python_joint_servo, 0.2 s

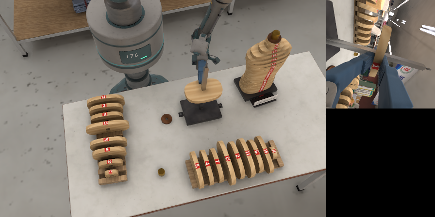R joints -66 74 121 86 -92 104, 403 235 192, 94 -33 1, -1 1 100, 17. Torso joints 262. Base. Camera 1059 -86 1283, -47 10 -88, 29 96 -5
arm.servo_j([-1.159, 1.287, 2.108, 1.504, -1.601, 1.817])
arm.gripper.move(0.017)
torso.move(0.262)
base.move(0.000, 0.000, 0.000)

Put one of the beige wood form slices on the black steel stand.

arm.servo_j([-1.159, 1.423, 1.992, 1.500, -1.598, 1.836])
arm.gripper.move(0.000)
